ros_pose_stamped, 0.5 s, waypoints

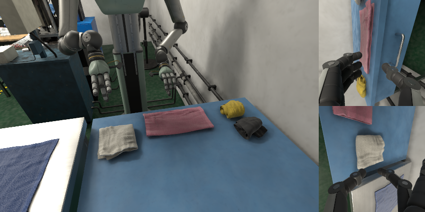R 624 -113 1000, 61 9 -79, 78 9 61, 24, tips 0 -22 145, 23 102 129, 0 20 146, -23 103 129. L 469 194 893, 91 0 -41, -41 1 -91, 43, tips 0 31 145, 23 -30 146, 0 -30 146, -23 -30 146. Base. Camera 1197 2 1378, -77 14 -62, 20 98 -2
right_pose: {position: {x: 0.6237, y: -0.1132, z: 1.0001}, orientation: {x: 0.626, y: 0.709, z: 0.246, w: 0.211}}
right_gripper: {position: 0.0242}
right_thumb: {thumb_x: 0.0000, thumb_y: -0.0219, thumb_z: 0.1447}
right_index: {index_x: 0.0230, index_y: 0.1023, index_z: 0.1294}
right_middle: {middle_x: 0.0000, middle_y: 0.0201, middle_z: 0.1462}
right_ring: {ring_x: -0.0230, ring_y: 0.1029, ring_z: 0.1289}
left_pose: {position: {x: 0.4695, y: 0.1944, z: 0.8934}, orientation: {x: -0.590, y: 0.598, z: -0.383, w: 0.384}}
left_gripper: {position: 0.0433}
left_thumb: {thumb_x: 0.0000, thumb_y: 0.0313, thumb_z: 0.1446}
left_index: {index_x: 0.0230, index_y: -0.0298, index_z: 0.1465}
left_middle: {middle_x: 0.0000, middle_y: -0.0297, middle_z: 0.1464}
left_ring: {ring_x: -0.0230, ring_y: -0.0298, ring_z: 0.1464}
base: {forward: 0.0000, left: 0.0000, turn_left: 0.000}

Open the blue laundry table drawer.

right_pose: {position: {x: 0.6237, y: -0.1133, z: 0.9983}, orientation: {x: 0.627, y: 0.709, z: 0.245, w: 0.211}}
right_gripper: {position: 0.0240}
right_thumb: {thumb_x: 0.0000, thumb_y: -0.0221, thumb_z: 0.1446}
right_index: {index_x: 0.0230, index_y: 0.1031, index_z: 0.1288}
right_middle: {middle_x: 0.0000, middle_y: 0.0202, middle_z: 0.1461}
right_ring: {ring_x: -0.0230, ring_y: 0.1030, ring_z: 0.1292}
left_pose: {position: {x: 0.4700, y: 0.1949, z: 0.8145}, orientation: {x: -0.590, y: 0.598, z: -0.383, w: 0.384}}
left_gripper: {position: 0.0441}
left_thumb: {thumb_x: 0.0000, thumb_y: 0.0317, thumb_z: 0.1446}
left_index: {index_x: 0.0230, index_y: -0.0305, index_z: 0.1464}
left_middle: {middle_x: 0.0000, middle_y: -0.0304, middle_z: 0.1464}
left_ring: {ring_x: -0.0230, ring_y: -0.0304, ring_z: 0.1464}
